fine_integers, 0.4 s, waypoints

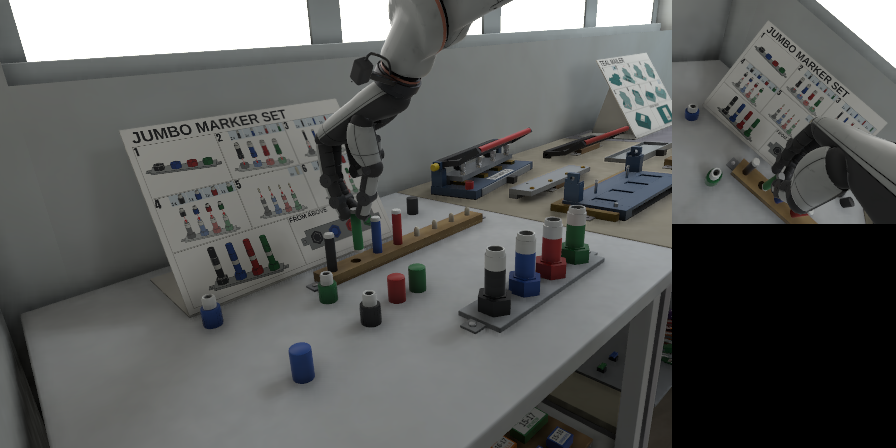R 681 254 960, 0 0 -100, 94 34 0, 5, tips 22 51 176, 34 77 178, 8 77 178, -14 60 80, -31 59 72. Base. Camera 60 553 1167, 87 -37 -32, -42 -90 -10
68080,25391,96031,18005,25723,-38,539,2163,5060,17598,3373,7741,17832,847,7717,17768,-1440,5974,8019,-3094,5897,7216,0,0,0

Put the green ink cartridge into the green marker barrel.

64723,19728,101077,18009,25730,-60,0,2255,6180,17272,3244,7131,17613,802,7256,17537,-1457,6090,7962,-2990,5806,7338,11,6,0
